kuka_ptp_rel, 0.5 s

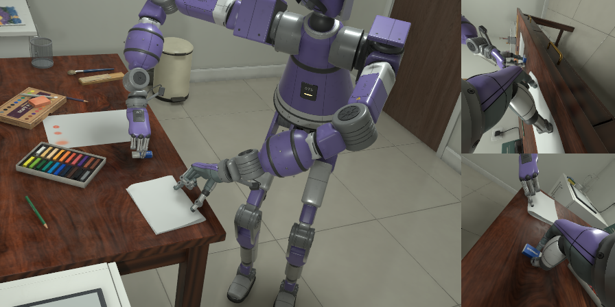R joints 50 98 -69 106 143 -15 -77, 346 -418 18, 0 0 -100, 82 58 0, 7, tips 15 32 124, 15 63 125, 6 44 71, -10 40 62. L joints 106 3 -121 78 -23 4 43, 471 -209 12, 55 -44 -71, 62 78 -1, 63, tips 16 8 123, 15 -96 126, 6 -44 74, -10 -40 66. Torso joints 396. Camera 1600 241 941, -81 -24 -53, -36 92 13

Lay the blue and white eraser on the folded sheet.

R: PTP_REL {A1 0.06, A2 4.69, A3 2.62, A4 3.54, A5 -1.15, A6 -1.83, A7 3.87}
R: GRIP(0.0)
R: SET_index({index_x 0.0, index_y -1.1, index_z 0.1})
R: SET_middle({middle_x 0.1, middle_y 0.1, middle_z -3.5})
R: SET_ring({ring_x 0.0, ring_y 1.0, ring_z -3.1})
L: GRIP(63.8)
L: SET_index({index_x -0.9, index_y -1.4, index_z 0.0})
